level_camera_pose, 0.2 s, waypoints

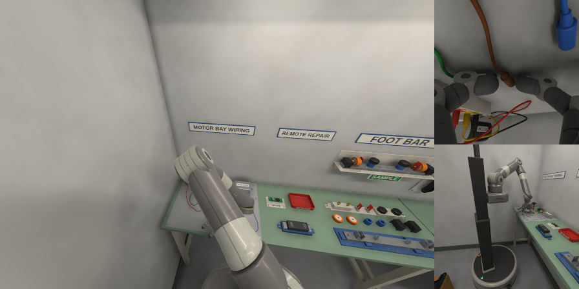R 9 892 468, -45 85 27, -57 -4 -82, 19, tips 0 -22 157, 30 126 156, 0 21 160, -30 122 160. Base. Camera 1741, 0 60 80, 100 0 0
R502723367455585527443496418019t500500500i500500500m500500500r500500500 B500500500

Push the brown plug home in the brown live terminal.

R502724367454585527443495418011t500504501i500499501m500495500r500503497
